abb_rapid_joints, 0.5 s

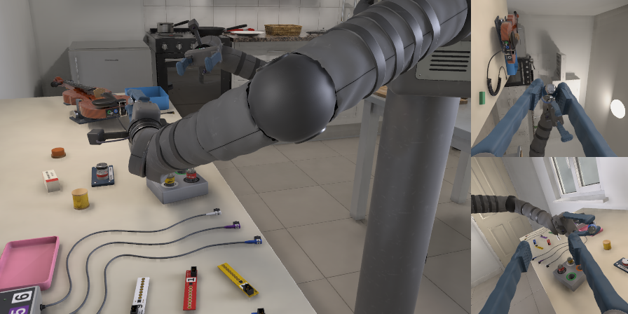R joints 29 26 -13 89 -93 97 -87, 535 -96 253, -4 100 -2, 98 3 -18, 58. L joints 65 45 -97 84 32 46 -86, 636 75 196, 45 -88 16, -22 6 97, 20. Camera 297 943 420, 12 -92 -36, -99 -13 1
T_ROB_R: MoveAbsJ [29.2,26.2,-13.3,88.7,-93.0,97.3,-87.4], vmax, fine, tool0;
T_ROB_R: g_MoveTo 57.9;
T_ROB_L: MoveAbsJ [64.7,45.0,-97.4,84.4,32.3,46.1,-85.8], vmax, fine, tool0;
T_ROB_L: g_MoveTo 20.0;

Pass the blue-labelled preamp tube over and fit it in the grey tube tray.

T_ROB_R: MoveAbsJ [34.2,13.9,-15.7,73.7,-92.1,94.0,-96.5], vmax, fine, tool0;
T_ROB_R: g_MoveTo 54.9;
T_ROB_L: MoveAbsJ [44.3,48.3,-77.1,107.2,79.1,36.8,-110.6], vmax, fine, tool0;
T_ROB_L: g_MoveTo 0.0;
